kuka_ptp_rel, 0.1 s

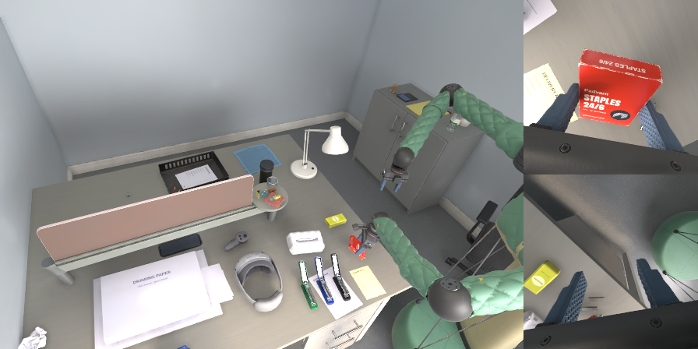R joints 86 79 -108 132 73 -74 -32, 518 -398 222, 1 0 -100, -100 4 -1, 62. L joints 79 14 -113 99 62 -65 -98, 676 -132 75, 20 -4 -98, -23 -97 0, 70. Torso joints 794. Base. Camera 1188 807 1345, -1 -74 -68, -100 -5 7

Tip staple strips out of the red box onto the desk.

L: PTP_REL {A1 -0.30, A2 -0.44, A3 0.57, A4 -1.99, A5 3.59, A6 -0.49, A7 -2.95}
L: GRIP(64.7)
